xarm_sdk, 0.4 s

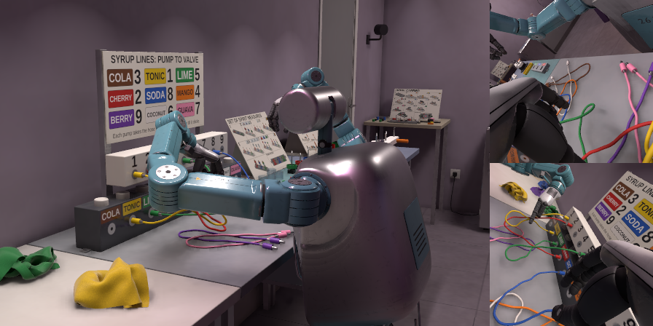R 426 -373 287, 8 18 -98, 58 79 19, 25, tips 15 27 125, 24 66 125, 6 67 126. L 487 27 159, 4 -12 -99, 40 91 -10, 72, tips 15 12 123, 16 -106 124, 6 -43 76. Base. Camera -337 1424 520, 44 -88 -18, -89 -45 0
right.set_servo_cartesian([425.9, -373.3, 287.5, 168.9, -2.0, 144.4])
right.set_gripper_position(220)
right.move_thumb(15.0, 26.8, 124.6)
right.move_index(23.8, 66.4, 125.3)
right.move_middle(6.4, 66.8, 125.5)
left.set_servo_cartesian([487.2, 26.7, 158.8, -174.5, 5.1, 156.9])
left.set_gripper_position(635)
left.move_thumb(15.4, 12.2, 123.0)
left.move_index(15.7, -105.8, 123.7)
left.move_middle(6.0, -43.1, 76.0)
base.move(0.0, 0.0, 0.0)

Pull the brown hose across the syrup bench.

right.set_gripper_position(215)
right.move_thumb(14.9, 26.8, 124.6)
right.move_index(24.0, 66.1, 125.5)
right.move_middle(6.4, 66.0, 125.5)
left.set_gripper_position(638)
left.move_thumb(15.5, 12.7, 123.4)
left.move_index(16.2, -105.2, 124.0)
left.move_middle(6.1, -43.6, 74.6)
base.move(-12.5, -25.5, 0.0)
